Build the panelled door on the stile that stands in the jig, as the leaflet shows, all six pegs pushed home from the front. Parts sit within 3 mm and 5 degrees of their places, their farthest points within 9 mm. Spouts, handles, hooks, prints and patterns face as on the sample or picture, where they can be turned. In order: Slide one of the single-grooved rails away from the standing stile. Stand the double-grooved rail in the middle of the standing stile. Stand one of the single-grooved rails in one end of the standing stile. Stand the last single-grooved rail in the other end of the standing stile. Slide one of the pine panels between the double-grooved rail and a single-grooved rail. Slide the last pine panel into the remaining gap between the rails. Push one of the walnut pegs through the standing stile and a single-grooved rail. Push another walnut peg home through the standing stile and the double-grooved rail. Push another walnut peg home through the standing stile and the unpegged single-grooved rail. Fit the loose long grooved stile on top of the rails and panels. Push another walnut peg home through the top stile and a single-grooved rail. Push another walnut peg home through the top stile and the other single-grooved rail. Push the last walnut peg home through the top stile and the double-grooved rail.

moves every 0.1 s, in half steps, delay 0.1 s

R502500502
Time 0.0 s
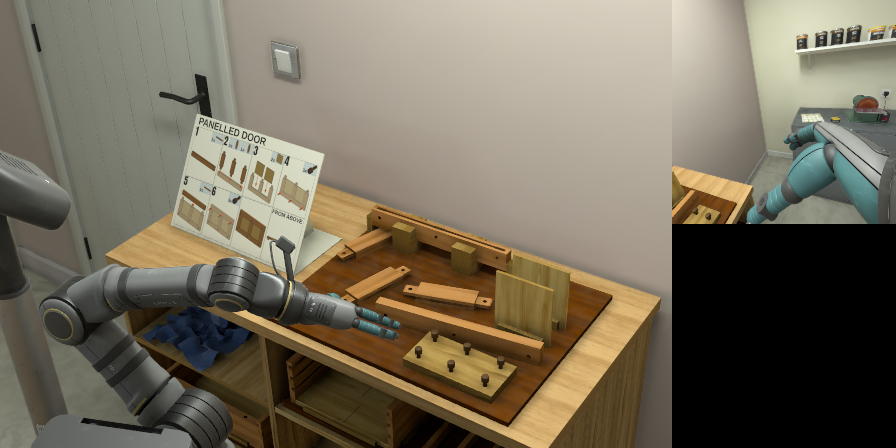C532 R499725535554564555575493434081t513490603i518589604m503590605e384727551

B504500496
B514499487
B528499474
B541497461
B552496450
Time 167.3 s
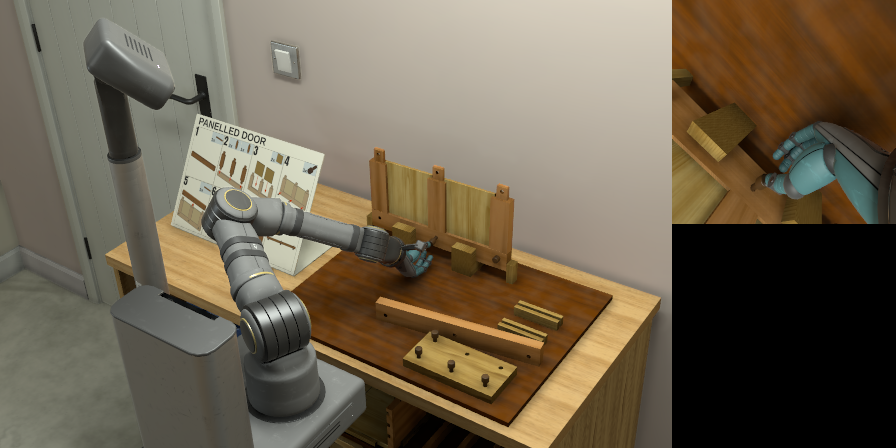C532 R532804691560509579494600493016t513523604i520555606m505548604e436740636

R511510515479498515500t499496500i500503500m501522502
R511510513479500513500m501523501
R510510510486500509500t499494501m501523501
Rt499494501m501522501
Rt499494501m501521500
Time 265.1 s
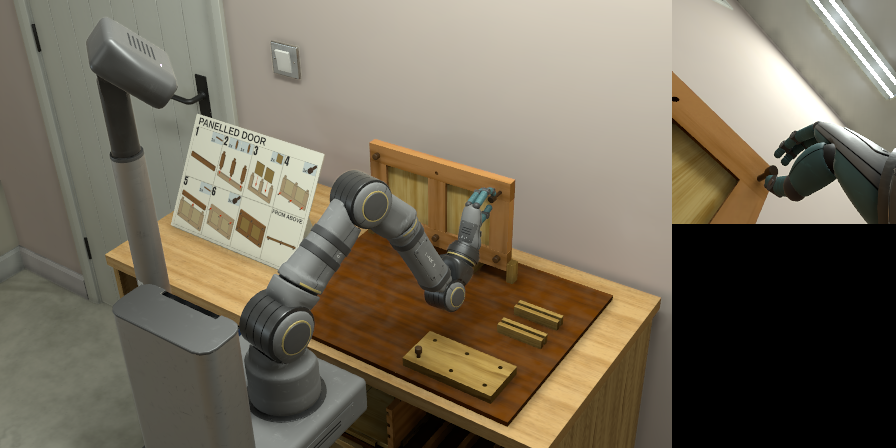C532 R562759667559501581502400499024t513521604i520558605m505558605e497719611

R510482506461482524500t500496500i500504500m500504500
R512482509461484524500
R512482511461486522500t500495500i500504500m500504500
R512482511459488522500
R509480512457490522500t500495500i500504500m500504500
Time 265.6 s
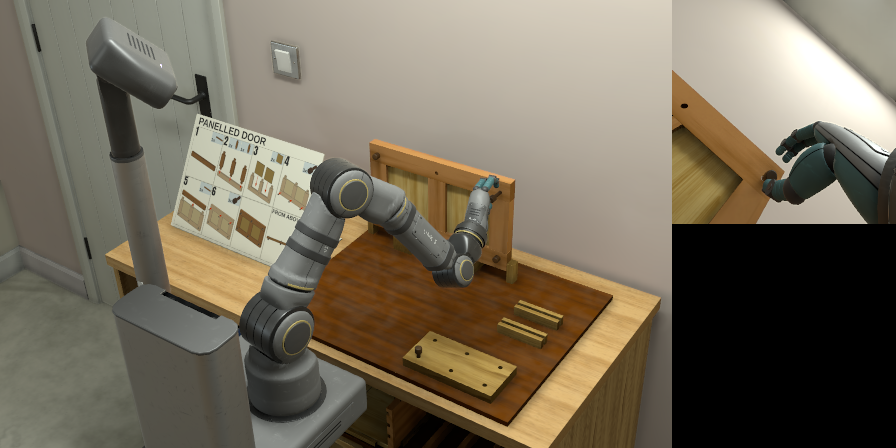C532 R563756669545533583518406528034t513516604i520563605m505563605e490708604

R510480510457492522500i500503500m500503500
R509482512457496522500t500496500i500505500m500505500
R512482511457498522500m500503500
R511482513455502520500t500496500i500504500m500504500
R511482515455504520500i500503500m500503500
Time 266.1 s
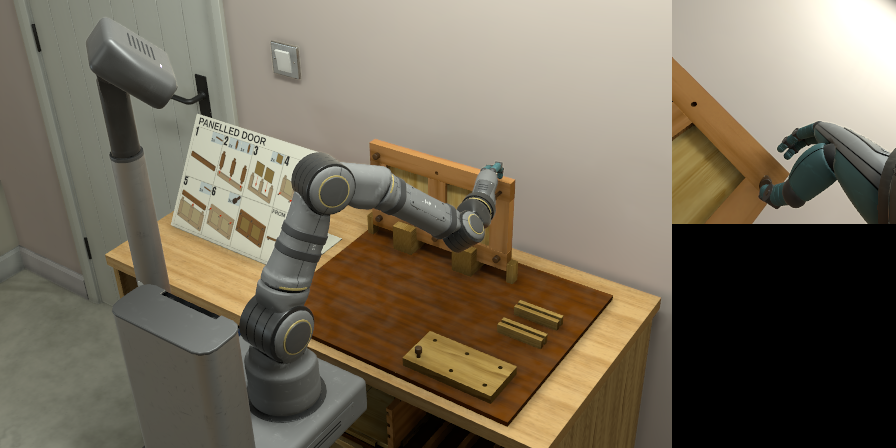C532 R564753671533564570530423557046t512510604i520569605m505569605e483702598

R511482515457508520500t500496500i500504500m500504500
R511482515457510522500t500496500m500504500
R509482514459512522500t500496500i500504500m500504500
R511482515459514522500t500496500i500503500m500503500
R511486515461516522500t500496500i500504500m500504500
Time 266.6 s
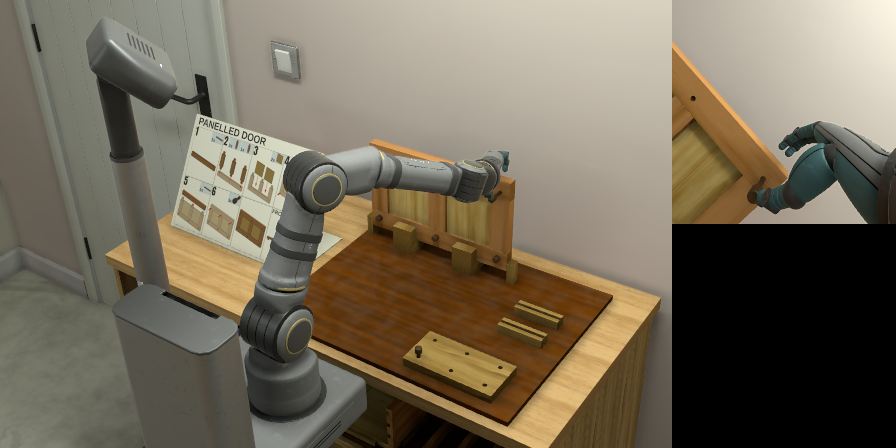C532 R566750673523587544543451576057t512505604i520574605m506574605e480701598

R511488515461518524500t500496500i500503500
R510494510465518522500i500503500m500503500
R508502506471516519500
R504506502479510513500
R502506500
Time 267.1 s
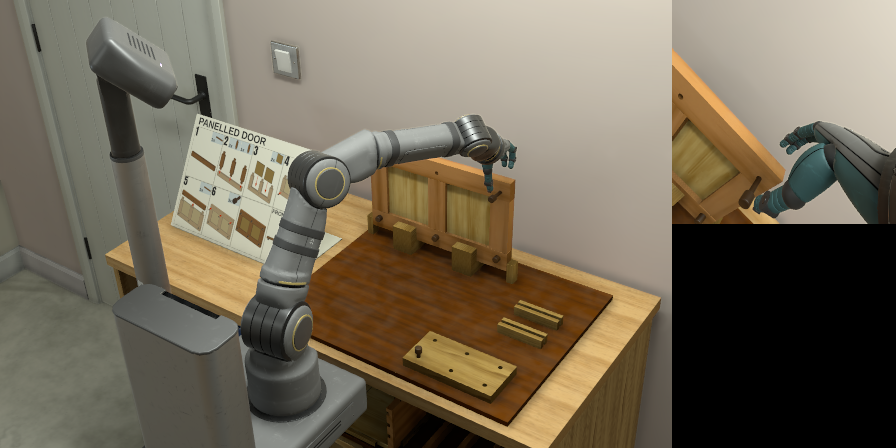C532 R568749675511598516558480579066t512500604i520578605m506578605e481706607

hold
hold
hold
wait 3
R500514500
R498530502
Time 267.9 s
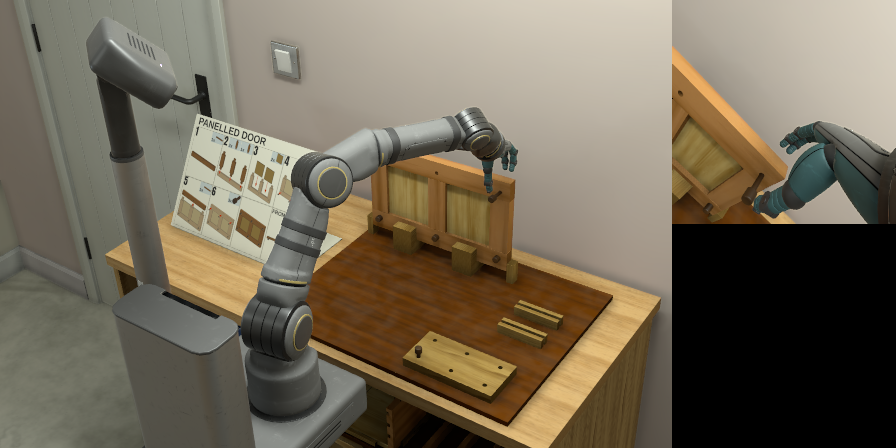C532 R568749675509599511560486579066t512500604i520579605m506579605e482708610

R498540502
R498540500t500503500i500497500m500497500
R500526500t500505501i500498501m500498500
R500514498t501512501i499494501m500495500
R502504498502500498500t500501500i500499500m500499500
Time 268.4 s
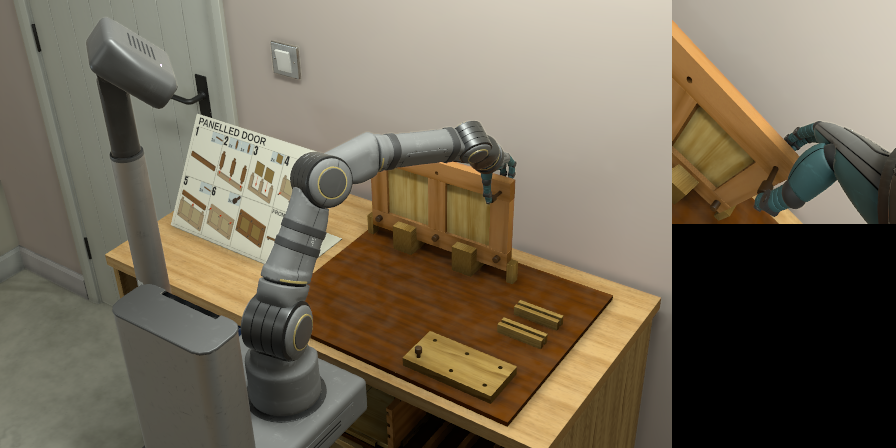C532 R567756675509599512560485579062t512503605i520577606m506577605e482708610

hold
R502500500t500497499
R500500500500500500500i500499500m500497500
Rt500503500i500499500m500498500
Rt501513500i499494500m500494499
Rt500502501i500501500m500499500
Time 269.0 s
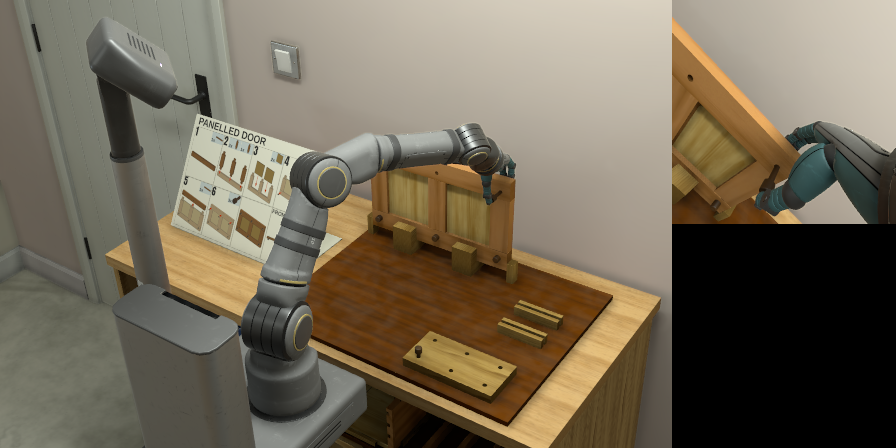C532 R567757675509599512560485579058t513504604i520575606m506574605e481707610

R502498500t500509500i500497500m500495499
Rt501519499i500492500m500491499
R502500498t501522498i499490500m500489499
Rt502530494i499487499m499485497
R502500496502500498500
Rt502530494i499486499m499485497
Rt502527495i499488500
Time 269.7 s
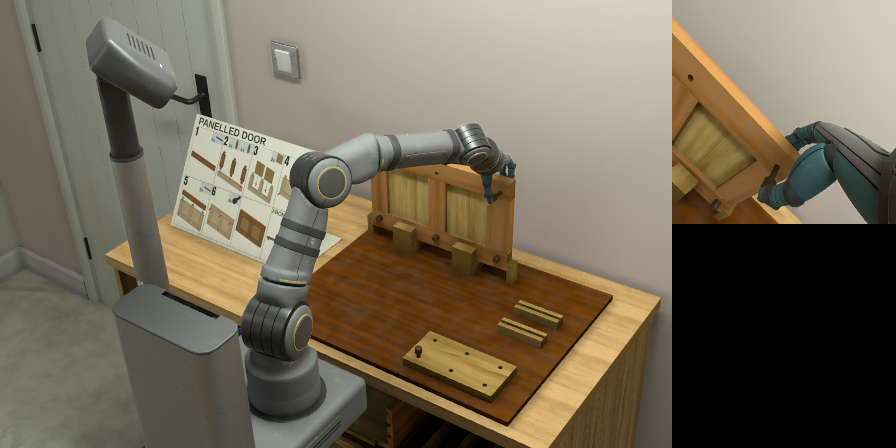C532 R567757675510599512559484579050t513510604i520572605m505572605e481707610

R502500500502500498500t501521497i499489500m500488498
Rt501517498i499492500m500490499
Rt501519497m500490498
R504500500502500500500t501517498i499493500m500491499
Rt502526495i499488499m499487497
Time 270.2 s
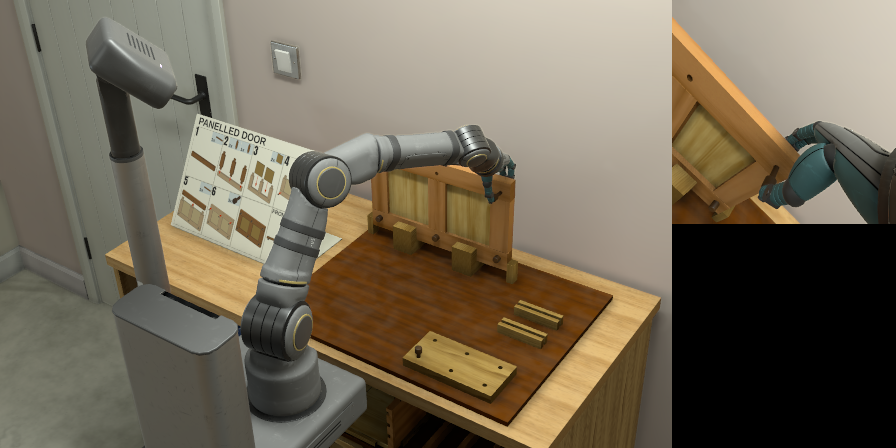C532 R567757675510599513559483579049t513510605i520571606m506571605e481707609

R504500502504500498500i499489499
R504500502t502527494i499488499m499486497
Rt502525495i499489499m500488497
R504500502t502527494i499489499m500487497
R504500502502500498500t502524495m500488497
